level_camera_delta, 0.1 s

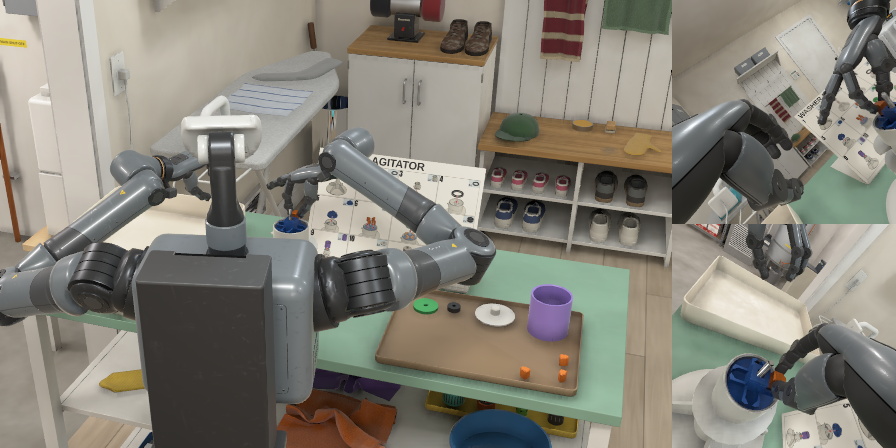R -72 923 1820, -11 99 3, -78 -10 61, 50, tips 21 46 122, 26 71 125, 6 153 101, -22 142 99. L -272 875 1850, 39 81 43, -55 58 -60, 36, tips 17 -20 123, 26 -73 124, 6 -73 124, -15 -73 121. Base. Camera 1161, 0 46 89, 100 -1 0

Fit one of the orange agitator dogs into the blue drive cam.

R500505500500500500485t502508497i499491497r500499501 L500500500t500500500i500500500m500500500r500501500 B500500500
